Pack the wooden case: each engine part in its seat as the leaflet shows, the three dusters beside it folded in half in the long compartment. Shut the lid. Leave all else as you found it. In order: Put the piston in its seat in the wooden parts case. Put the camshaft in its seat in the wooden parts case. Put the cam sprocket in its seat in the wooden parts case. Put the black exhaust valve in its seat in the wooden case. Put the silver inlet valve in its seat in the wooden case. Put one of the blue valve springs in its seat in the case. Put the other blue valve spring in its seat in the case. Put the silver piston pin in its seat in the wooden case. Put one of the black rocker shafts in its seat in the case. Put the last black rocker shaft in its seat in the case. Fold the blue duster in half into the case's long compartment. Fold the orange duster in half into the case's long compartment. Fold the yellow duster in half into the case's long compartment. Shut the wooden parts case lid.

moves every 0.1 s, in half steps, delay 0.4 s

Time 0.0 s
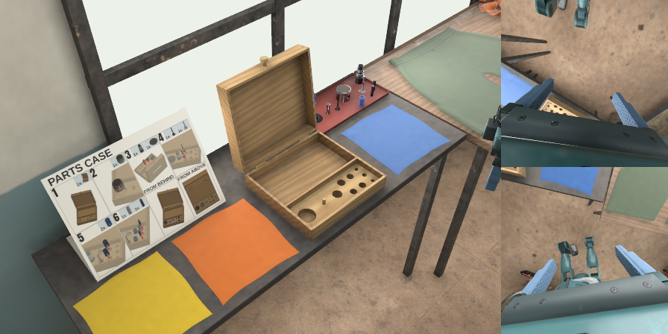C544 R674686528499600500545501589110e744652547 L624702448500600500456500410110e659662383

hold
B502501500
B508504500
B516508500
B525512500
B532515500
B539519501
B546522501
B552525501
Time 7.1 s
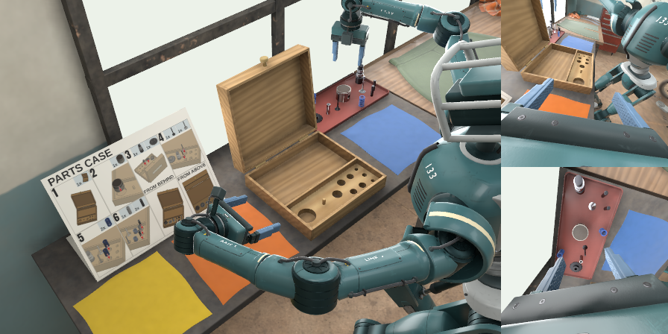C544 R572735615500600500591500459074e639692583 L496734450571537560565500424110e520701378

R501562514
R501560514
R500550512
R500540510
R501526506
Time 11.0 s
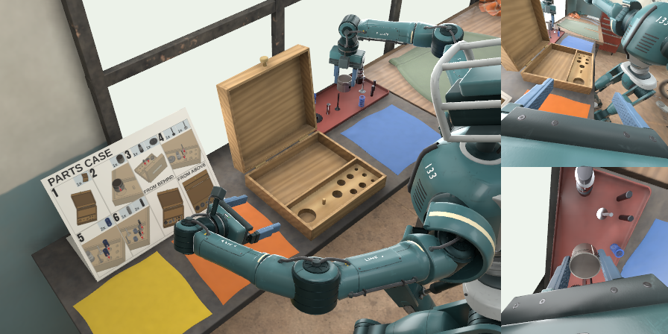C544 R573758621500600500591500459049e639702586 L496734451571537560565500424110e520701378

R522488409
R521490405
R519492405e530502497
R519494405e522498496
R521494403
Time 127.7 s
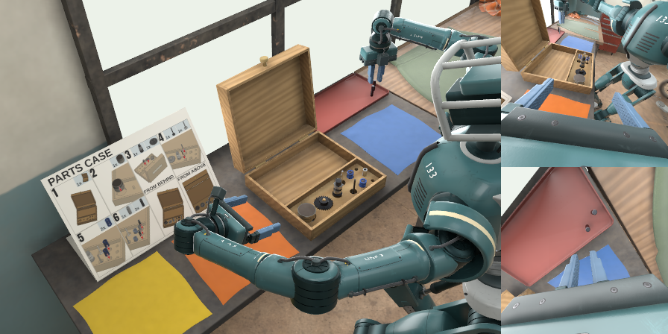C544 R597754614500600499598500522021e664713584 L496734451571537560565500424110e520701378

R498512498
hold
R500502500
hold
hold
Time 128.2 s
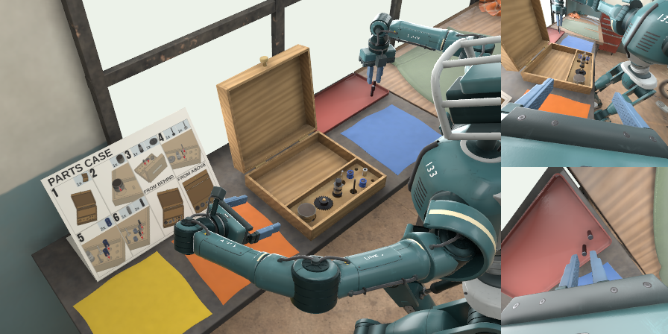C544 R598762622500600500598500518021e662712585 L496734451571537560565500424110e520700379

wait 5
R502506500
R502514500
R502524500
R500528500
R500520500
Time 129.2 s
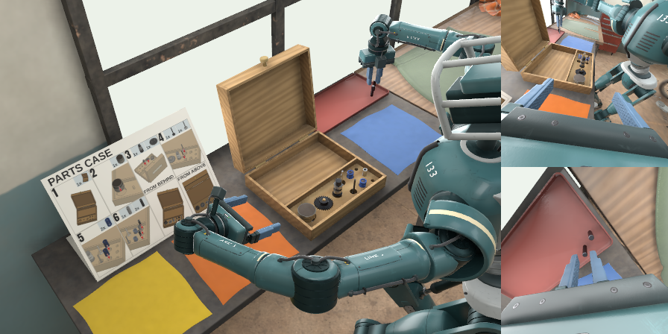C544 R598762622500600500598500518021e663712585 L496734451571537560565500424110e520700379

R500510500
hold
hold
hold
R498500500498500500479
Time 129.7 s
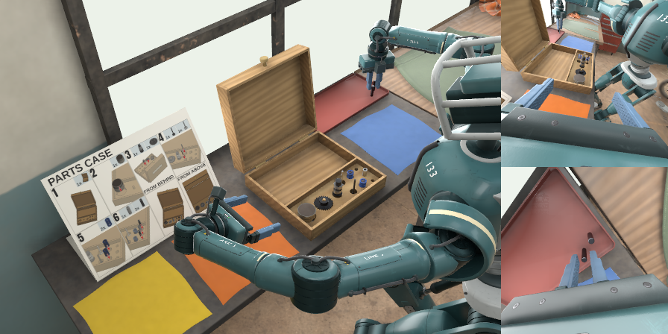C544 R598768622500600500598500518021e663713584 L496734451571537560565500424110e520700379

hold
R500500500
hold
hold
hold
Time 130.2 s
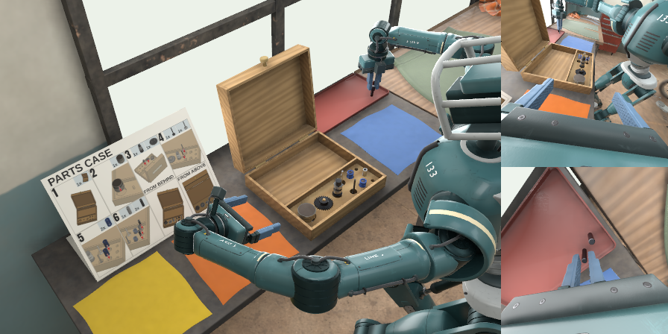C544 R598768622500600500598500518011e663713585 L496734450571537560565500424110e520700379

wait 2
R500490498
R499478496
R501460494
R500446488
R497442474500498500500
R492448459500496500500
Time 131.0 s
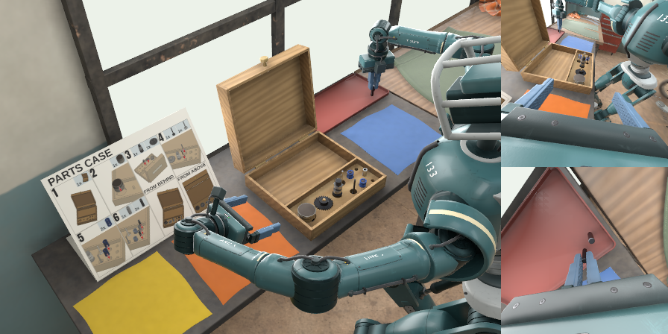C544 R598767622500600499598500518009e663713585 L496734451571537560565500424110e520700379

R487466439500490498500
R482484424500486498500
R479496416500486500500
R478498415500486500500
R478498413498484500500
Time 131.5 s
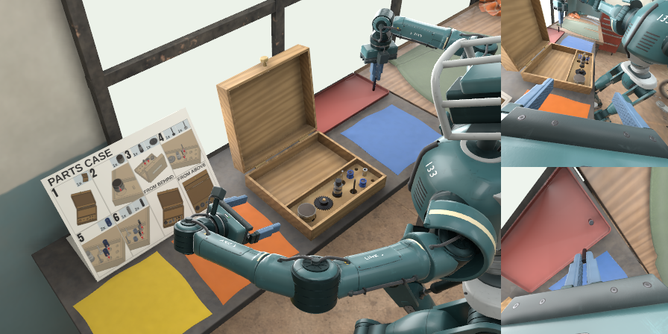C544 R597754615499600500598501520009e664712584 L496734451571537560565500424110e520700379

R478498413498484500500
R478498415498486500500
R480498412500486500500
R480498412500484500500e474484505
R478498413498484500500e469480506
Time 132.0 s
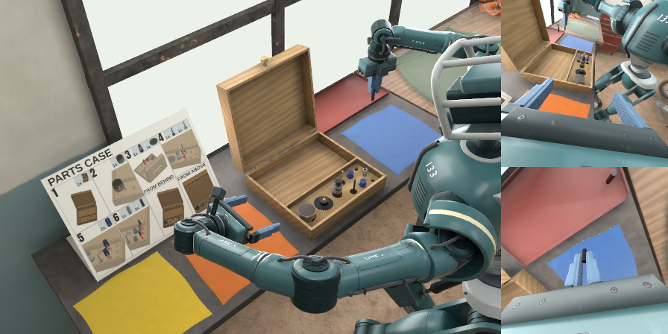C544 R592752595500600501595500532009e664712584 L496734451571537560565500424110e520700379

R478498415498486500500e465480506
R478498415500486498500e452478507
R476498415500486500500e448474505
R472498416498486500500
R468500416498488500500
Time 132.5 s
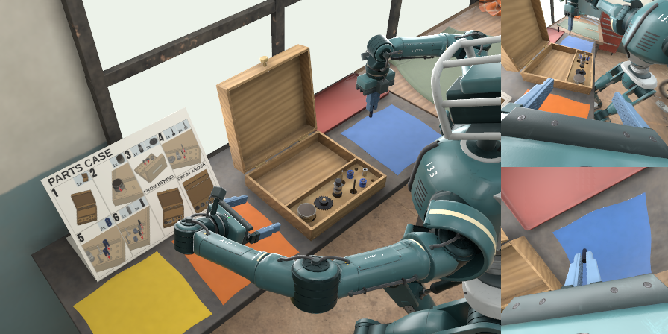C544 R586752570500600500589500546009e659709585 L496734451571537560565500424110e520700379

R465500419500490500500
R465500419500490500500
R465500417498490500500e416468485
R465502419498490500500
R466504423498490500500
